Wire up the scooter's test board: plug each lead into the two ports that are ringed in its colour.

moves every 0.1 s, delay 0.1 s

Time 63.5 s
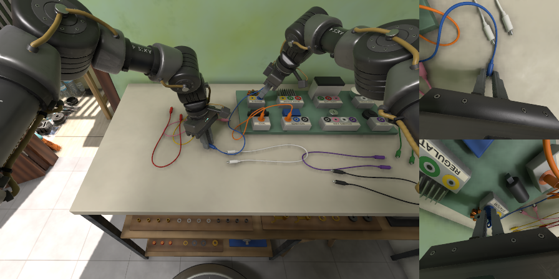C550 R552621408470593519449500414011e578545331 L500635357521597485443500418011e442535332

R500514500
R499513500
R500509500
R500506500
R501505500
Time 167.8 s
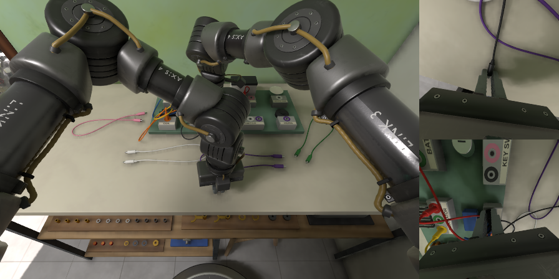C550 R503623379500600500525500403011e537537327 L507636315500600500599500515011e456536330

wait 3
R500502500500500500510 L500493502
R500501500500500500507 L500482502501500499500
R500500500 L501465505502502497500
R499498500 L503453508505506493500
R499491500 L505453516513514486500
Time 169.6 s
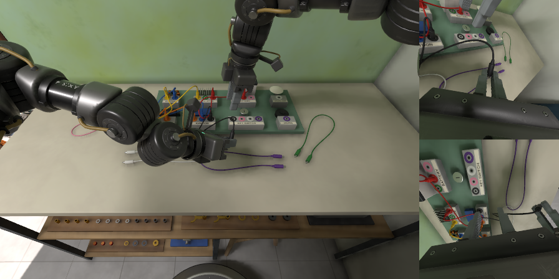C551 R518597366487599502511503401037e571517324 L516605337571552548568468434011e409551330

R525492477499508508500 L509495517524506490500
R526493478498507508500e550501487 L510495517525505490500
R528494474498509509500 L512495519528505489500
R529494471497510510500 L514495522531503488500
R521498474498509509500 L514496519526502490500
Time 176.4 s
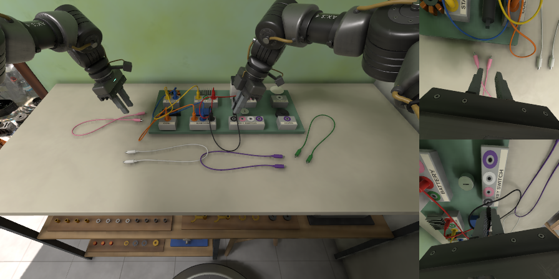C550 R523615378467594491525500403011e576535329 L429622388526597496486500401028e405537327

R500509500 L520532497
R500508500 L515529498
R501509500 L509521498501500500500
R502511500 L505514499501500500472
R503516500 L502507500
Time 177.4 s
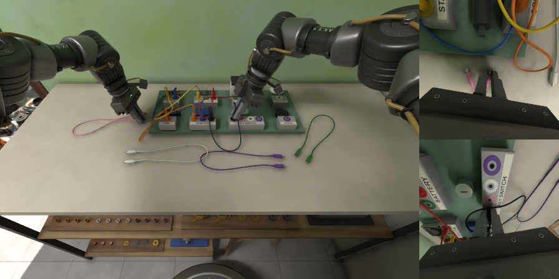C550 R523621379466594492525501403011e577540331 L437635387526597496483501401011e408546330

R499507500
R500503500
R500502500
hold
hold
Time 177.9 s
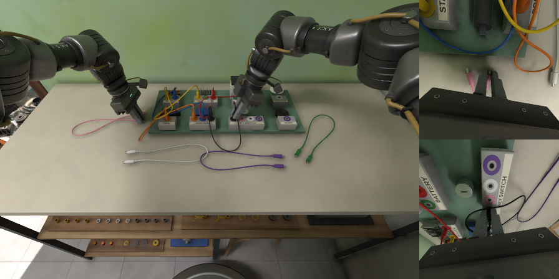C550 R523621378467594491525500403011e576539330 L437635387526597496483500401011e408546330

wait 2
R500501500500500500510 L500493501
R500500500500500500508 L501482500
L505462499500499500500
L512448497499496499500
L521446495496484496500
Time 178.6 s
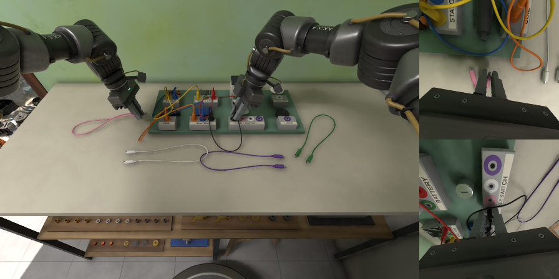C551 R523621378467594491525500403019e577539330 L438626386526596496484500401011e407541328

L528454493492471492500
L532465492489462489500
L534471493487459488500
L536474492485458487500
R501499499 L537476492484459486500
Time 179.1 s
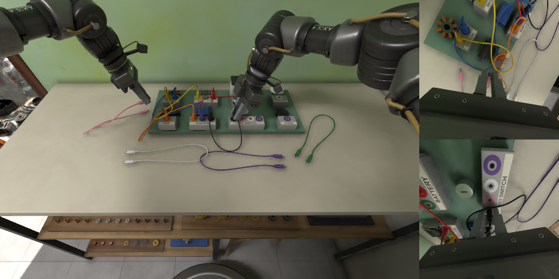C551 R523621378467594491525500403019e577539330 L451608383540592499532485407011e401534325

R502495500 L537478491482459485500
R503490501 L538481492480460485500
R506481502 L538482492478461484500
R510473502 L539483492477462484500
R513466502 L539485492475463483500
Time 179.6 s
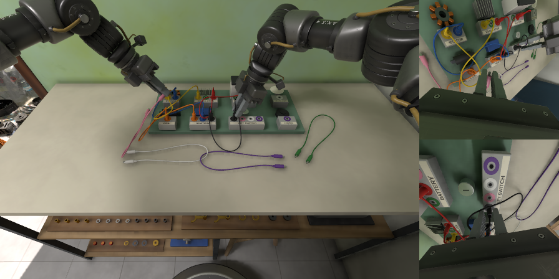C551 R524617378467594491525500403019e577537329 L469598379559580505572449453011e394542324

R513464501500501500518 L539486491473464483500
R513465498500505499500e512475492 L539487492471465482500
R511469493500510499500e521477490 L539488492471467482500
R511472488500514499500 L540490492469468481500
R510474486500517499500 L540491492468470481500
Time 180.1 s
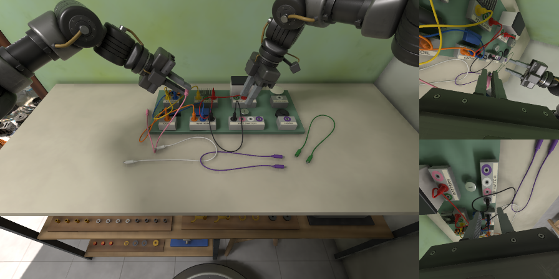C551 R530601377467594494517500401037e582527326 L487592375575565510562425522011e393556324

R510476485500519499500 L540491493466472480500
R508478485500520499500 L540493493465474480500
R508479485500520500500 L539495493464475480500
R507480484500521500500 L540496493464477479500
R506481484500521500500 L539498493463478479500
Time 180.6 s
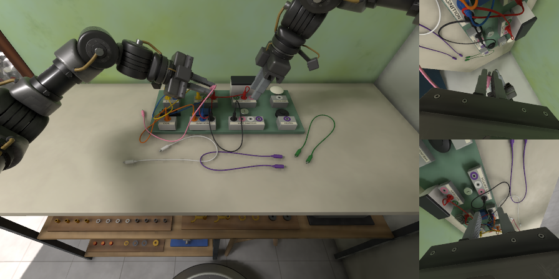C551 R534591371468595505486501401037e596522320 L505589372587547514518442580011e399572324

R504482484500522501500 L539501494463480479500
R501485487500521502500 L536504495465484480500
R499490490500519502500 L531507497470487482500
R496496495500513501500 L523509499479492488500
R493500498 L516509500489496494500
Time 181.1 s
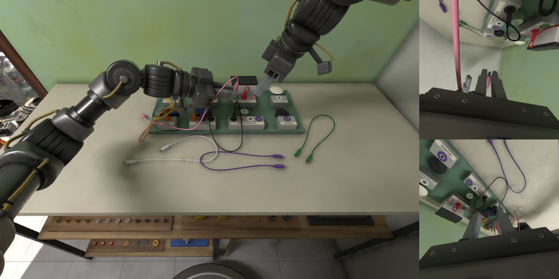C551 R535584365470594516455501411037e604520316 L522590370594528518483493598011e409591322

R494502500499502500500 L508506501496499498500
hold
hold
hold
hold
hold
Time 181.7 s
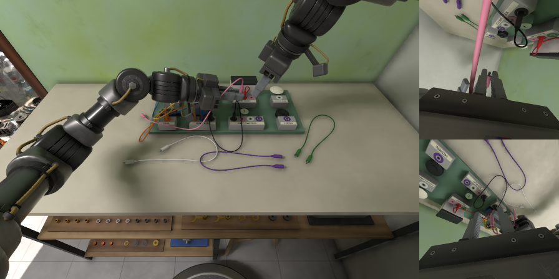C551 R533584364470594516452500412037e603520317 L525592370595526518481500598011e413595321

R498501505500492499492
R496502510500482499500
R492503513500469499500e476494508
R489504513500459500500
R485505510500457501500
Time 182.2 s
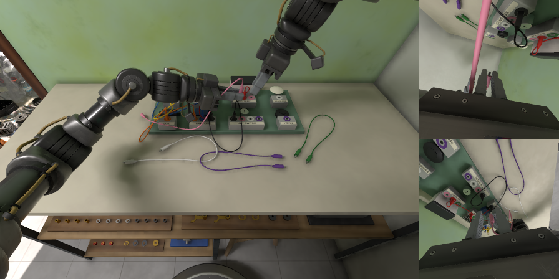C551 R532585368468594508476500403029e599519318 L525592370595526518481500598011e413595321

R483506505500462502500
R483506501500476501500
R486506499501489501496
R492504498
R497502499500500500500
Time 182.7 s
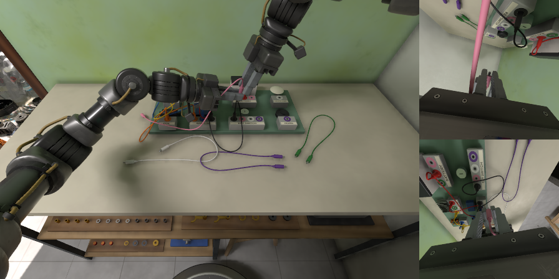C551 R525588370466594493519500402028e586518322 L525592370595526518481500598011e413595321

hold
R500500500500500500476
hold
R500500499
hold
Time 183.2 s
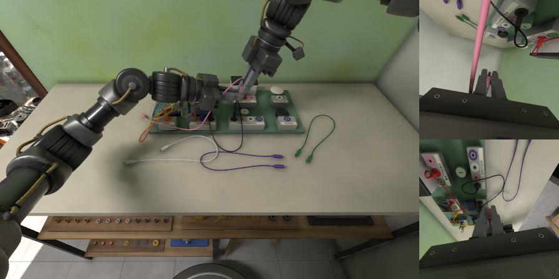C551 R524588370466594494519500402011e585519323 L525592370595526518481500598011e413595321

hold
hold
L500500500500499500513
hold
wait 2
R500500501 L496498499500500500503
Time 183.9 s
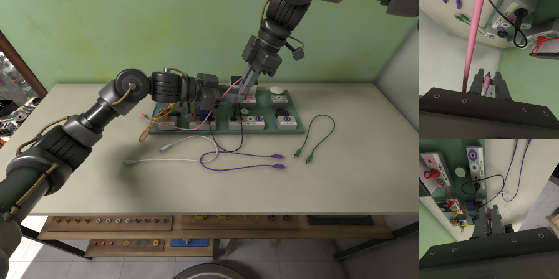C551 R524588370466594493519500402011e585519323 L525592370595526519480500598024e413595321

R499500503 L488496497e487497498
R494501504 L472493495501500501500e474493495
R484501506 L455491493503500504500
R475502506 L443493496507501512500
R469502506 L440501502512503523500
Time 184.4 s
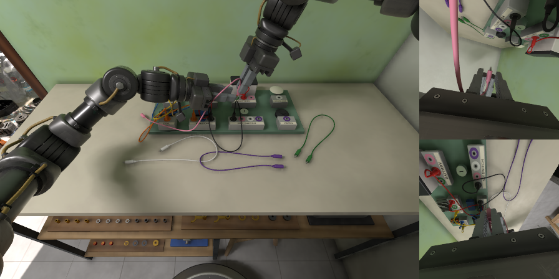C551 R522589371466594493519500402011e582519323 L516590368594528520480499598027e404593319

R470503506 L441509509516505533500
R473503505 L443514514517506537500
R480504504 L444517516516508538500
R485504502 L444518516514510539500e497440510
R492503502 L444520516511513539500e502434510
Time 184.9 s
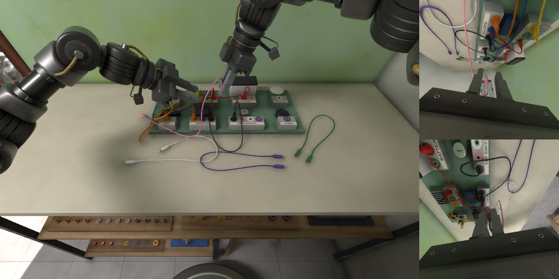C551 R509590374466594493519500402011e569521326 L489594372574562524495469595027e392572321

R497501501 L444520517509514539500e507430507
L444522518507515538500e515434506
L445522519505516539500e526440507
L446524518502517538500e534449507
L447526518500518538500e545456509
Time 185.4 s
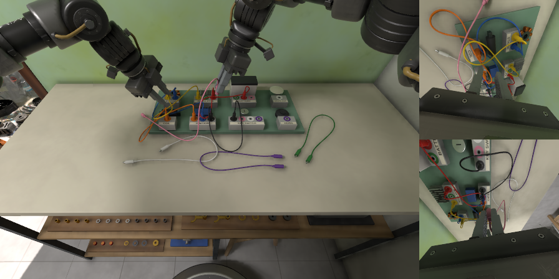C551 R507591374466594493519500402011e567521326 L463604381531592524538465586027e396542325

L450527518498517535500e549471510
L456527517496516532500e551489512
L467525513496512524500
L480521508498507514500
L489516504
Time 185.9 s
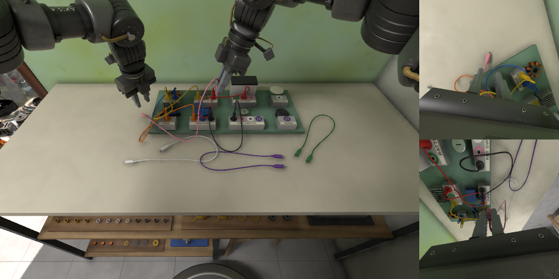C551 R507591374466594493519500402011e567521326 L441615389486597519570496571027e416531329

hold
L499503500500500500500
hold
hold
hold
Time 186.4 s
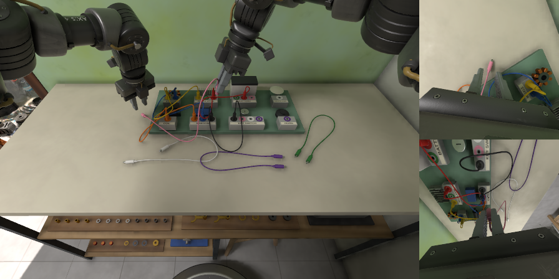C551 R507591374466594493519500402011e567522326 L438619390482597519572500570027e418533330

hold
L498506503500502500500
L497513507500504500500
L494524511500506500500
L493529512500506500500
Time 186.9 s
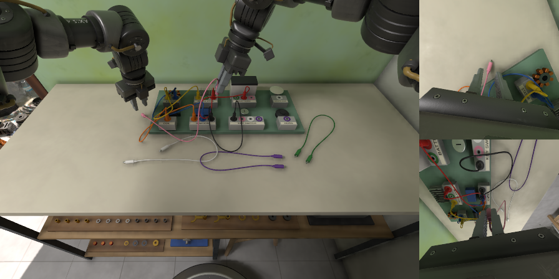C550 R507591374466594493519500402011e567522326 L438621391482597519573500568027e418535330

L493531510
L495526508
L497519505
L498512503
L498506501
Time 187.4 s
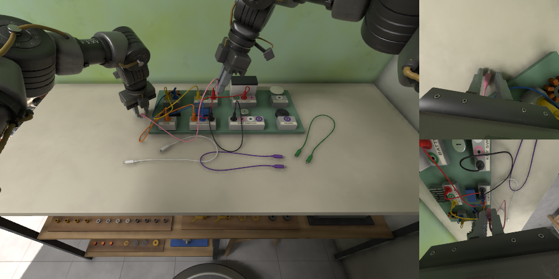C551 R507591374466594493519500402011e567521326 L435634396484597520577500564027e420544332

hold
hold
L500501500500500500473
hold
hold
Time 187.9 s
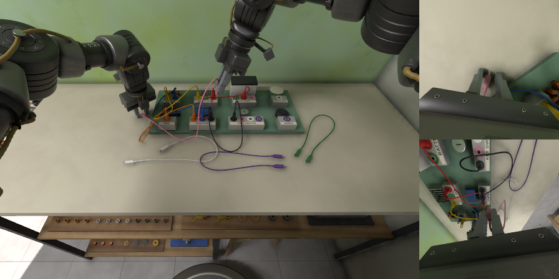C551 R507591374466594493519500402011e567522326 L435635396484597520577500564027e420545332

hold
hold
hold
hold
R500500500
hold
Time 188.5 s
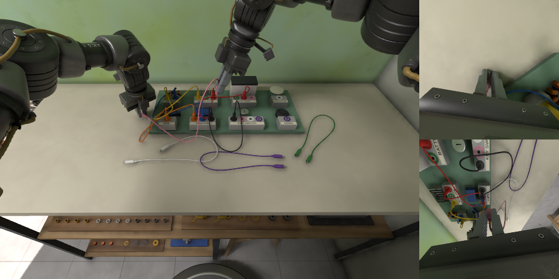C550 R507591374466594493519500402011e567522326 L435635396483597520577500564011e420545332

hold
R503497501 L500492500
R507494502 L501481499
R515489503 L505463494500499496500
R523488503500499500500 L511452487499497491500
R530494504500498499500 L519452476496492480500
R533504506500497499500 L526460468493489470500e448482481
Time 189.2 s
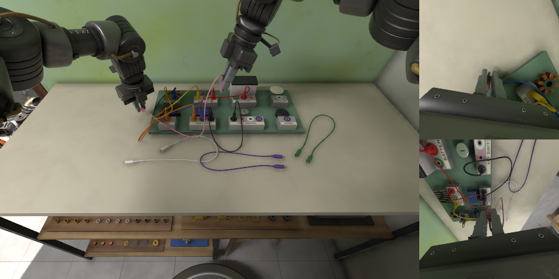C551 R512588375466594493520500402011e570519325 L437624394488597520576496565011e416538330

R530516506500497499500 L531470463489487463500
R526523506500497500500 L534475461487486460500
R521529504 L536479459484486460500
R518532503500498500500 L537481458482487460500
R513535502e511517504 L538484459480488461500
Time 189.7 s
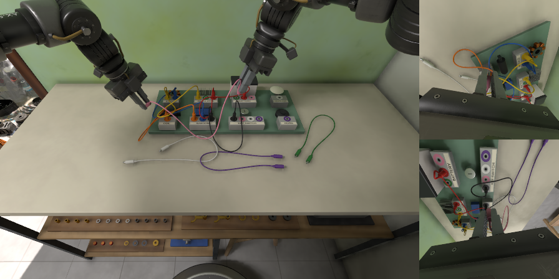C551 R525594378467594492524500403011e577523326 L450609378537593507552473581011e391537321

R509535502 L538486459478489461500
R506533502 L539488460475491462500
R503529501 L539490461475494463500
R502521500 L538493466476496467500
R501514500 L534496471478497472500
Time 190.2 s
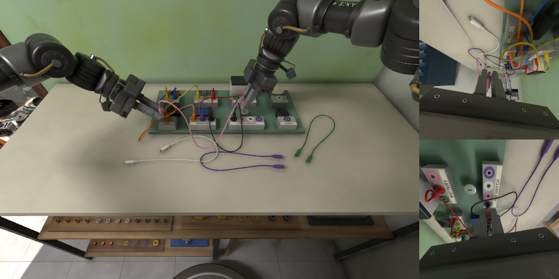C551 R530610378467594491525500403011e581531328 L468603359583555489523484596011e375560312

R500506500 L527499480484499480500
L520501487491500488500
L511501494497500495500
hold
L501500500
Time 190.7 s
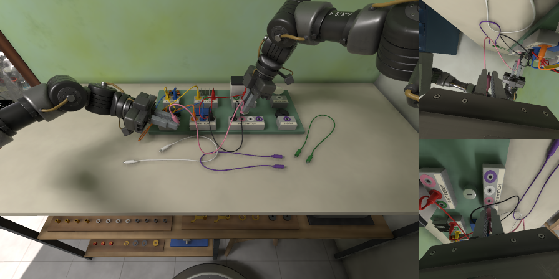C551 R530614379467594491525500403011e581534328 L479602350595526482519500598011e375577308

hold
hold
hold
hold
R501505498
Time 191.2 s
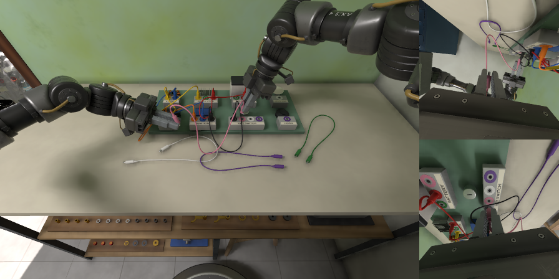C551 R530614379467594491525500403011e581534328 L479602350595526482519500598011e375577308

R501510497
R501513497
R501510499
R501509500
R500508500
